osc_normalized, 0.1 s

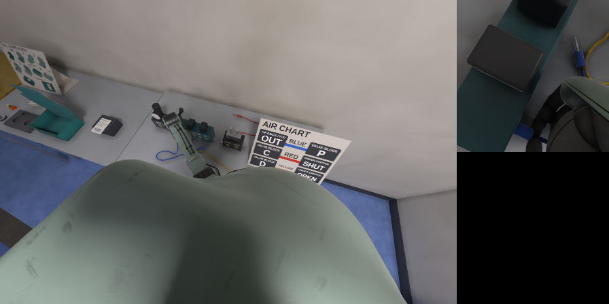R 322 586 885, -4 71 -71, 13 -70 -70, 0, tips 21 45 127, 25 66 131, 8 53 77, -14 50 70. Base. Camera 78 35 1714, 36 25 -90, 57 -82 0

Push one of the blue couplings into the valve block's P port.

[0.006, 0.002, 0.000, 0.000, 0.000, 0.000, 1.00, 0.000, 0.000, 0.000, 0.000, 0.000, 0.000, 0.000, 0.006, -0.007, 0.000, 0.000, 0.000, 0.000, 0.000, 0.000]
